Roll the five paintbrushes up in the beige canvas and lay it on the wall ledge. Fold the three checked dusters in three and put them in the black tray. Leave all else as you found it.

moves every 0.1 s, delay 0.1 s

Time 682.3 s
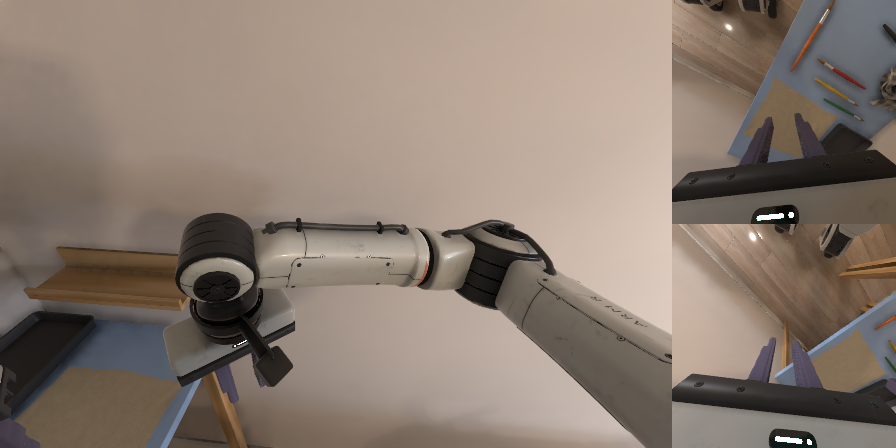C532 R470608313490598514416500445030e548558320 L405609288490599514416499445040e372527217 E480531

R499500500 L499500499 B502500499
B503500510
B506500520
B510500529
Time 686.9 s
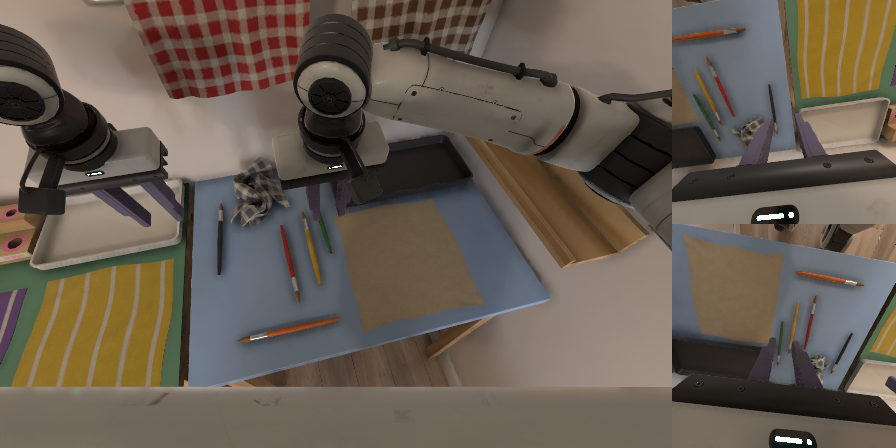C556 R491601323495598517403500476030e567549301 L424602319495599516403500476040e369517263 E500556

R494529526501499500500 L509528514
R494530527501499500500 L509529514501502500495
R494529526 L509528514501502500493e515507520
R495528524501499500500 L509527513
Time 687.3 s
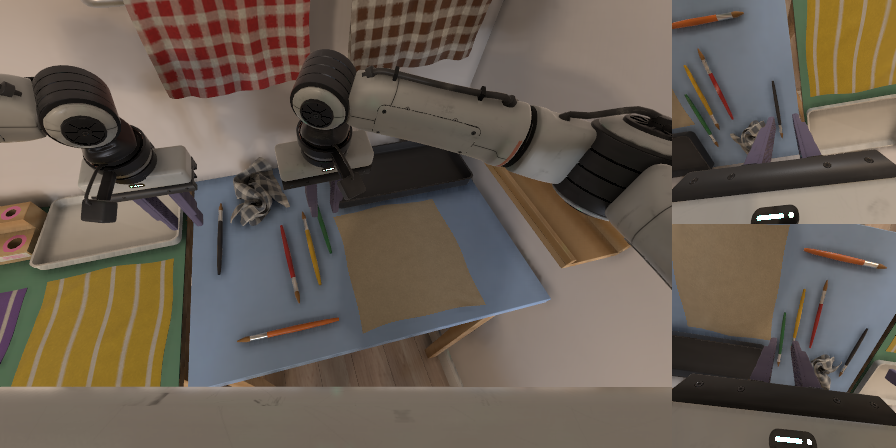C556 R494614334496599516403500476027e567554300 L432614327496599516402499481032e378521274 E500556

R495527521 L508525512500501500500
R496523516 L505522509
R497519510 L502519506
R498516506 L501517504
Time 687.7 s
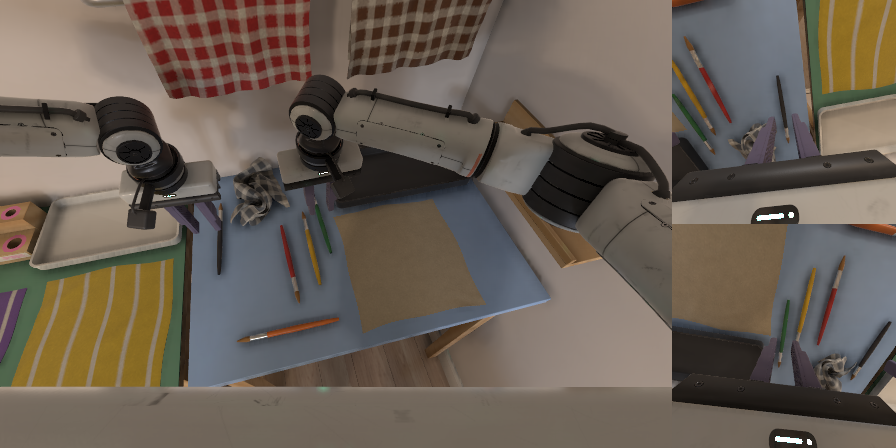C556 R492626343496599516403501475027e562558299 L436625332496599516402499482030e384525282 E500556

R499515504 L500515503e498515500
R500514503 L499513502
R500511502 L499511501
R499507501 L500507502
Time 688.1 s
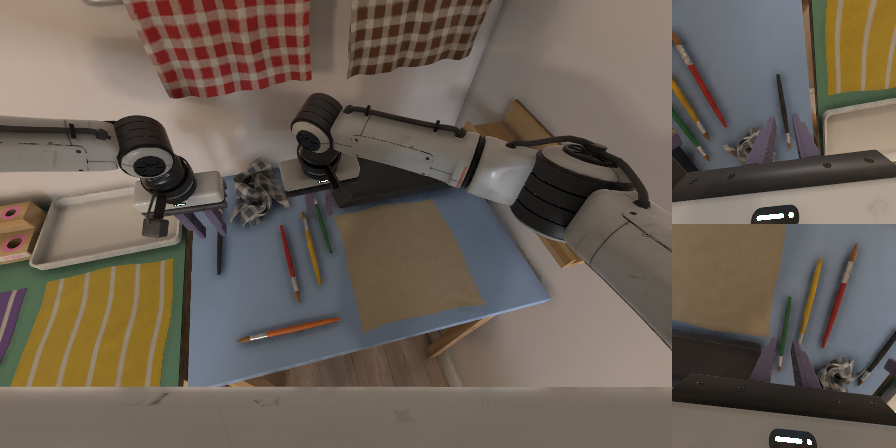C556 R491633345496599517403501475027e560561298 L436632333496599516402499482030e385531283 E500556

R499505500 L500505501
hold
hold
L500500500
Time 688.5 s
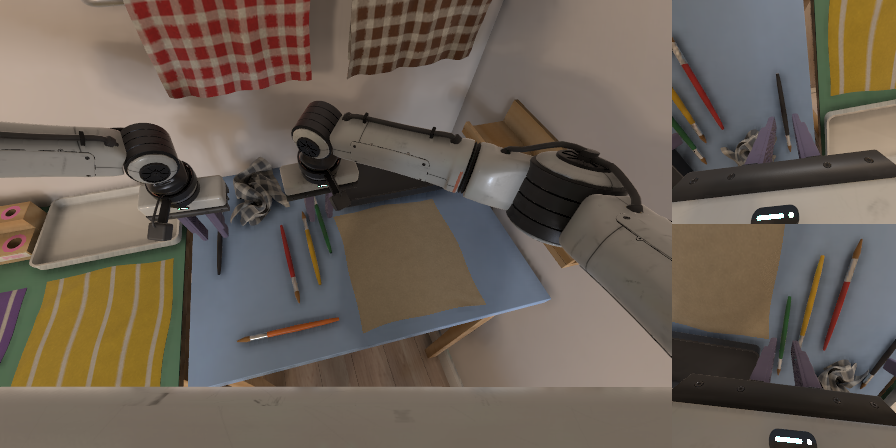C556 R491635346496598517403500475027e559562298 L436635334496599516402499482030e386532284 E500556

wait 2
R500502501 L499502500
R500505502 L499504501
R500506501500499500500 L499505502501501500500
R500506501e498498501 L500504502
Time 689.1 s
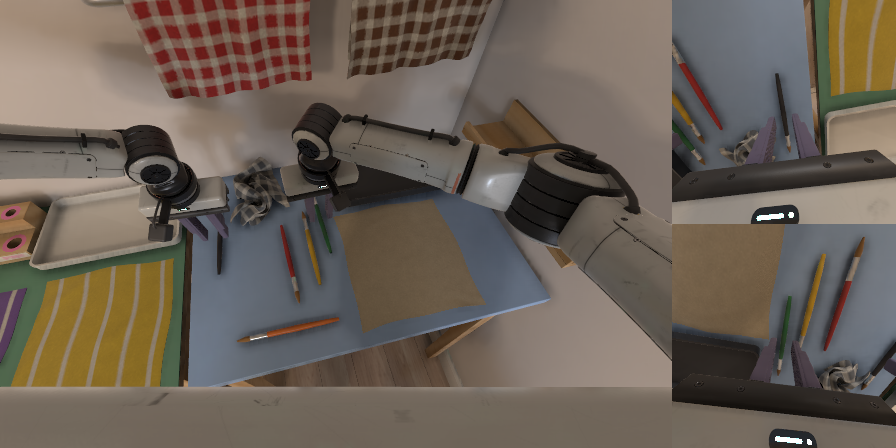C556 R491636346496598517403500475027e559562298 L435636334496599517402499482030e386532284 E500556

R500505502 L499504501
R500505502 L499505501
R500506501 L499505502
R500505501 L500504502
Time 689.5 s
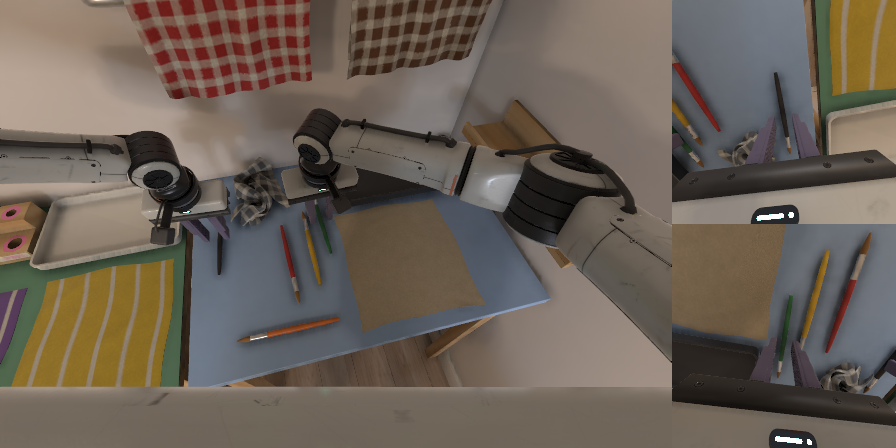C556 R491639347496598517403500474027e558562297 L435638335496598517401499483030e386533284 E500556

R500504501 L500502501
R500503501 L500501500
R500502500 L500501500
R500502500
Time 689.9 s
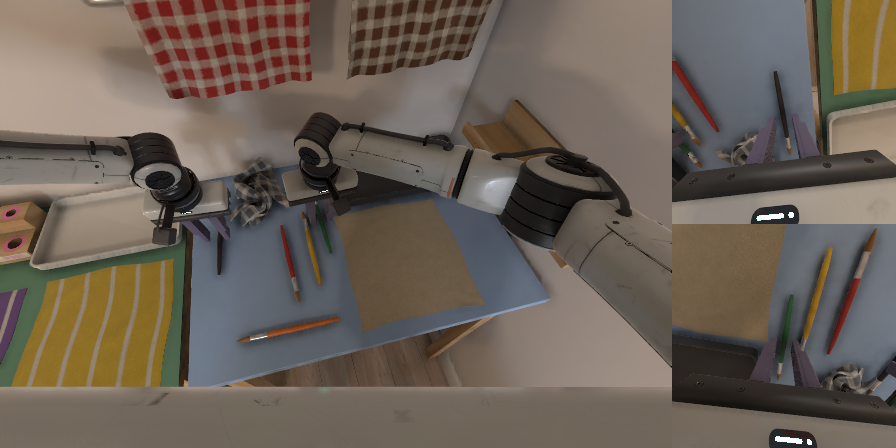C556 R491640347496598517403500474027e558563297 L435639335496598517401499483030e386534284 E500556

hold
R499502501 L500501500
R499502500
R500502500
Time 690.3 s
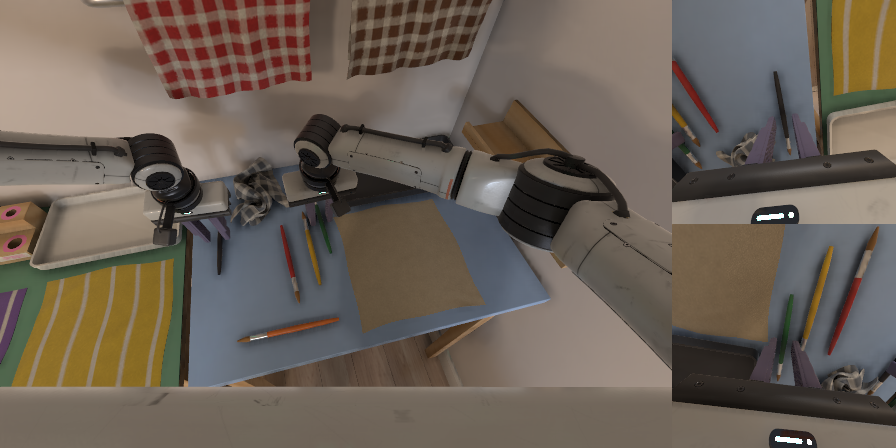C556 R491641347496598517403500474027e557563297 L435639335496598517401499483030e386534284 E500556

R500502500
R500502500 L500501500
R500502500
R500502501 L500501501
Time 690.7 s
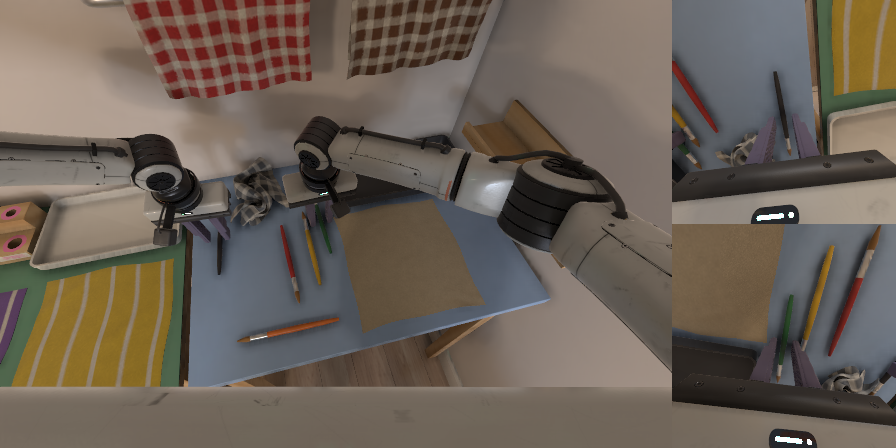C556 R491642347496598517403500474027e557564297 L435640335496598517401499483030e387534284 E500556

R500502500
R500502500
R500502500 L500501500
R500502500
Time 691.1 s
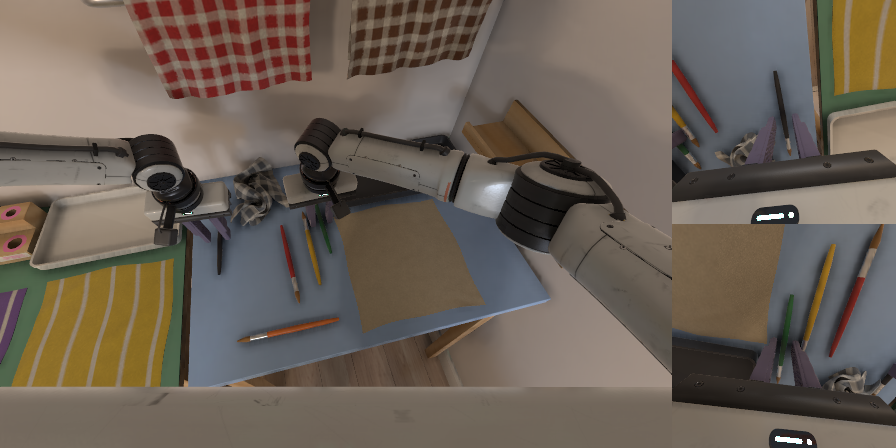C556 R491643347496598517403500474027e557564297 L435640336496598517401499483030e387535285 E500556

R500502500
R500502501
R500503501 L500501500
R500500500 L500500500
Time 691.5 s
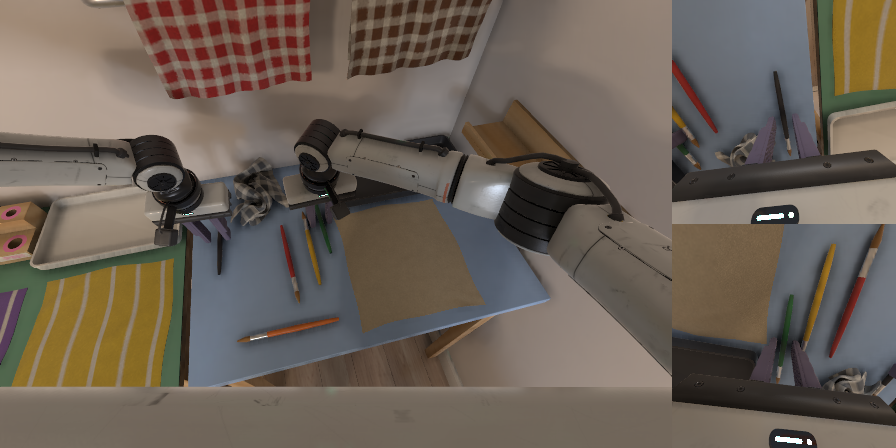C556 R485643347496598517404500472027e552564297 L430640334496598517402499481030e382534282 E500556

hold
hold
L500500500
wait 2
L500502500
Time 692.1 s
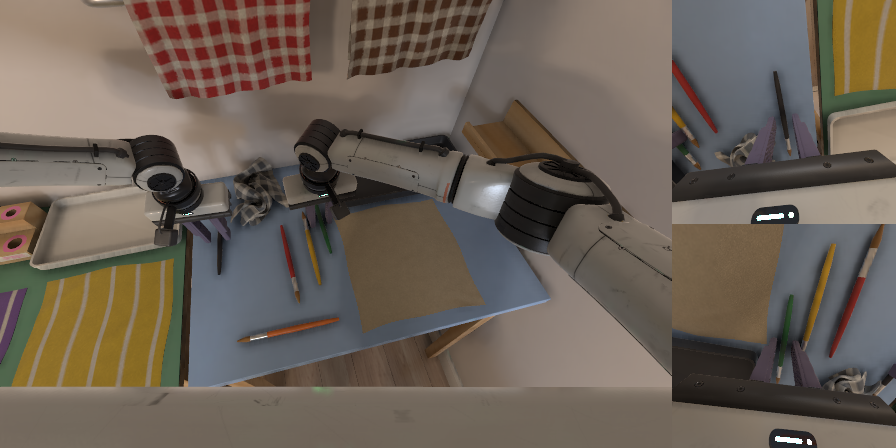C556 R491643347496598517403500474027e556564297 L435640336496598517401499483030e387535285 E500556

L500504500
L500504501
R501499500 L500504501500499500500
L500504500
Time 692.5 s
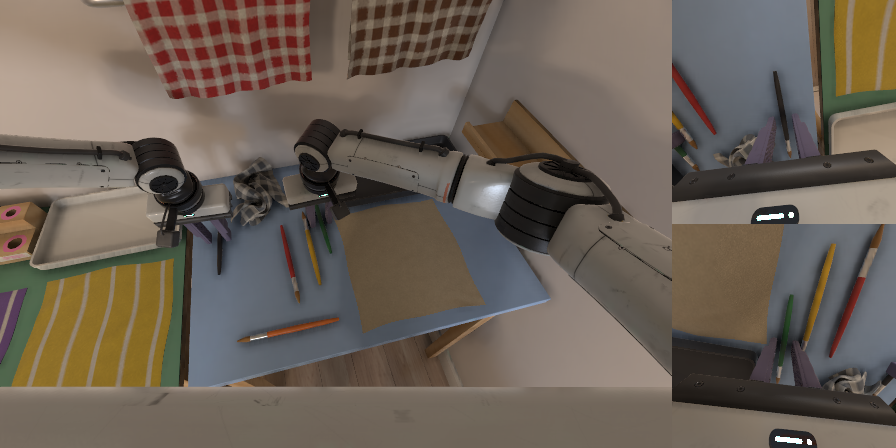C556 R491643347496598517403500474027e556564297 L435642336496598517402499483030e387535285 E500556

R500499500500501500500 L500504500
L500503500
hold
hold
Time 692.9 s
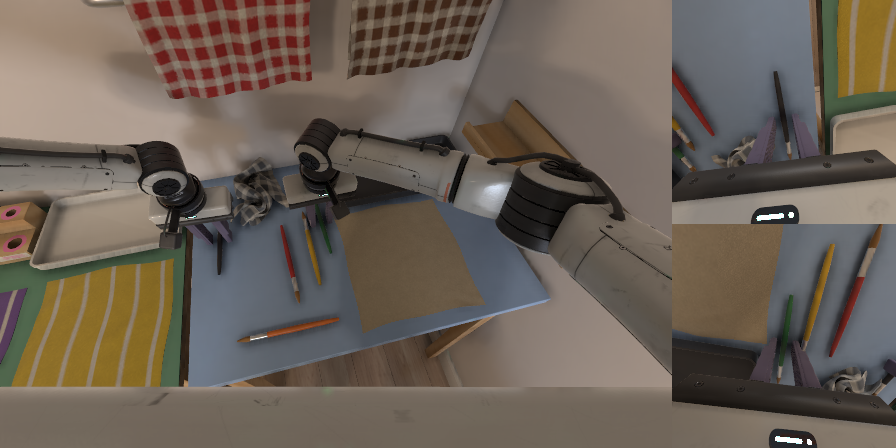C556 R491643347496598517403500475027e557564297 L435643336496598517402499482030e388536285 E500556

R500500500500500500492 L500500500500500500492
hold
hold
hold
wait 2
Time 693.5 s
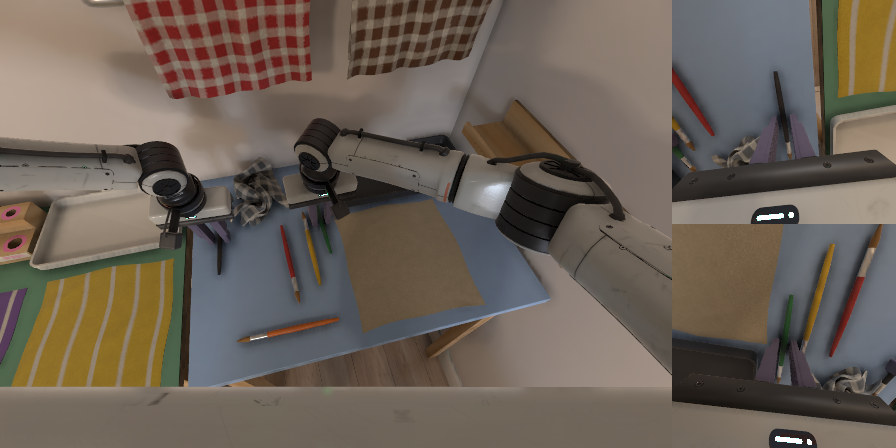C556 R491643347496598517403501475019e557564297 L435643336496598517402499482022e388536285 E500556

R500500500500500500494 L500500500500500500493
hold
R500500500500500500495 L500500500500500500493
hold
